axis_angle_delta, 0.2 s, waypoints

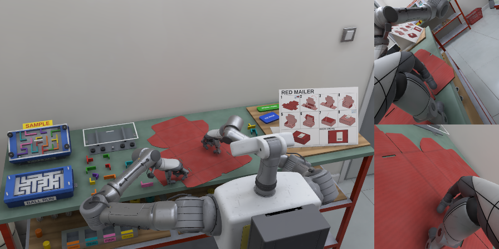R 732 -64 7, 2 1 -100, 81 59 2, 18, tips 16 28 122, 17 76 124, 7 47 80, -11 44 71. L 554 154 9, 1 -26 -97, -2 97 -26, 14, tips 16 -30 122, 17 -74 124, 7 -47 81, -11 -43 71. Base. Camera -761 495 1274, 79 -23 -57, -27 -96 1

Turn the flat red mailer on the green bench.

right position: -0.1 -0.1 -0.7; rotation: -0.11 0.20 -0.97 5.2; gripper: 1.7; thumb: 0.0 0.0 0.0; index: 0.0 -0.1 0.1; middle: 0.0 0.0 0.0; ring: 0.0 0.0 0.0
left position: 2.0 1.3 -0.2; rotation: 0.00 0.01 -1.00 5.0; gripper: 2.0; thumb: -0.1 0.5 0.1; index: 0.0 0.0 0.0; middle: 0.0 0.0 0.0; ring: 0.0 0.0 0.0
base: 0.0 0.0 0.0
